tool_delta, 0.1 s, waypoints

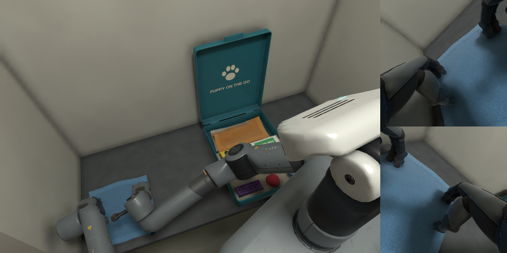R -266 910 395, 0 100 0, -28 0 96, 61, tips 16 8 124, 27 86 125, 6 86 124, -13 40 67. L -440 910 344, -4 100 -2, 28 0 -96, 62, tips 17 -8 124, 27 -86 125, 6 -86 124, -13 -40 67. Base. Camera 930, -7 76 64, 100 9 0

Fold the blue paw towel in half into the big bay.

R500500502500499500499t500500500i500500500m500500500r500500499 L500500502500499499499t500500500i500499500m500500500r500500499 B500500500
